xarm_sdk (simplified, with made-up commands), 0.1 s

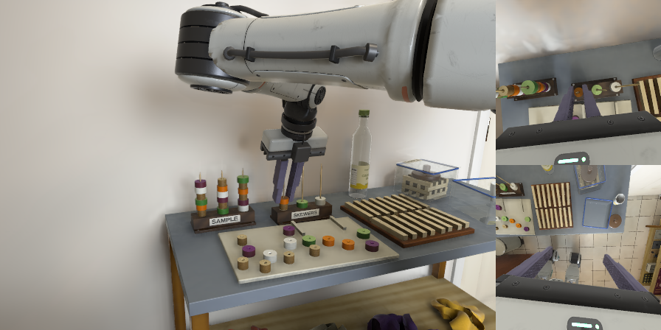R 421 -128 298, 0 0 -100, 0 -100 0, 128. L 597 294 61, 34 6 -94, 18 -98 0, 21. Base. Camera -153 477 343, 96 -13 -26, -14 -99 -1
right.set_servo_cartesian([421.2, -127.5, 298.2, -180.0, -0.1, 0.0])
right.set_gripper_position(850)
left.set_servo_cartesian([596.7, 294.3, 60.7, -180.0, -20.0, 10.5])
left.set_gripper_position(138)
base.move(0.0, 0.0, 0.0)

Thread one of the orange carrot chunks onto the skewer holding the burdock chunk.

right.set_servo_cartesian([422.0, -127.1, 298.5, -180.0, 0.0, 0.0])
left.set_servo_cartesian([596.8, 294.5, 60.7, -179.9, -19.6, 10.5])
left.set_gripper_position(211)
